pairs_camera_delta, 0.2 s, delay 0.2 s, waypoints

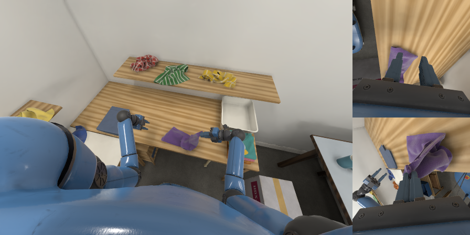R 178 118 814, -73 8 68, 52 71 47, 5. L -217 59 872, 35 29 89, 18 -96 24, 37. Base. Camera 1716, 0 -57 -82

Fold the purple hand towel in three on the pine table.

R: position x=+70 y=+57 z=+46 rotation rx=-8.3 ry=+6.9 rz=+9.1 grip=+1 | L: position x=+65 y=+24 z=+26 rotation rx=-8.3 ry=+1.3 rz=+1.4 | base forward=+0 left=+0 turn_left=+0.0
